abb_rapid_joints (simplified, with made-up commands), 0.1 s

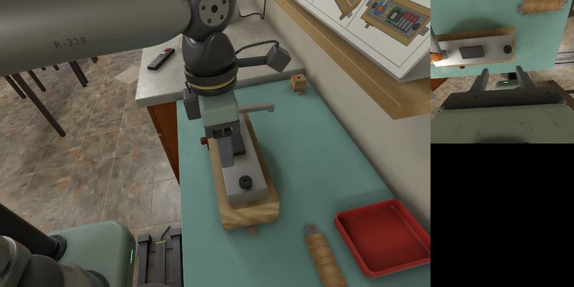R joints 3 2 20 95 -1 83 18, 436 120 219, 0 -1 -100, 0 -100 1, 61. Torso joints 409. Camera 423 -174 524, 0 70 -71, 98 -13 -13
MoveAbsJ [2.6,2.2,20.4,94.8,-1.1,83.2,18.0], v10, fine, tool0;
g_MoveTo 61.0;
Set_torso [409.0];

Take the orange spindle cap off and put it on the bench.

MoveAbsJ [-2.2,7.0,23.8,89.5,-2.7,84.2,26.2], v400, fine, tool0;
g_MoveTo 49.0;
